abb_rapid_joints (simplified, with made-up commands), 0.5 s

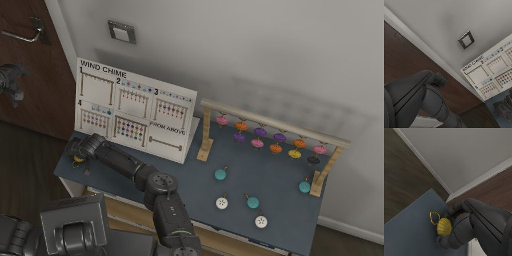R joints 56 -15 -84 47 60 -41 -20, 485 240 774, 14 -2 -99, 18 98 1, 37, tips 12 14 105, 20 63 106, 5 63 105, -9 33 55, -18 33 50. L joints -9 124 33 107 108 -66 36, 477 310 1237, 0 0 -100, -100 0 0, 81, tips 13 10 103, 18 -89 104, 3 -90 105, -11 -90 102, -24 -88 86. Torso joints 722. Base. Camera -169 -264 2455, 44 7 -90, 15 -99 0
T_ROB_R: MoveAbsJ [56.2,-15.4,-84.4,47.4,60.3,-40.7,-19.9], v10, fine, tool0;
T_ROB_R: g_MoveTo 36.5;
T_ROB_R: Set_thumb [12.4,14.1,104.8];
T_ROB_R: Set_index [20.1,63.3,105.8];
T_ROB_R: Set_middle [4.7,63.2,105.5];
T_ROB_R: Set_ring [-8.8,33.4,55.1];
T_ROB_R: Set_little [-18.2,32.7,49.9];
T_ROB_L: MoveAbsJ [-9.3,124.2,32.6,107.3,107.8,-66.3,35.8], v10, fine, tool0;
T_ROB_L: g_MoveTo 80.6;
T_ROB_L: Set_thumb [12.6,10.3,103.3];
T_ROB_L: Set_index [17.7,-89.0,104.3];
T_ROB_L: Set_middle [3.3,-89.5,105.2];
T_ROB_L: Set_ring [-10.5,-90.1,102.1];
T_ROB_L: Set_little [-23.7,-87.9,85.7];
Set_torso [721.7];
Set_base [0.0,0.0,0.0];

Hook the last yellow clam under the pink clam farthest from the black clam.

T_ROB_R: MoveAbsJ [57.3,-13.8,-84.4,51.5,58.5,-42.4,-16.8], v40, fine, tool0;
T_ROB_R: g_MoveTo 19.8;
T_ROB_R: Set_thumb [14.5,31.2,101.3];
T_ROB_R: Set_index [19.2,54.7,104.1];
T_ROB_R: Set_middle [4.7,55.4,102.9];
T_ROB_R: Set_ring [-8.8,33.4,51.7];
T_ROB_R: Set_little [-16.8,32.7,46.5];
Set_base [-0.1,0.0,0.0];
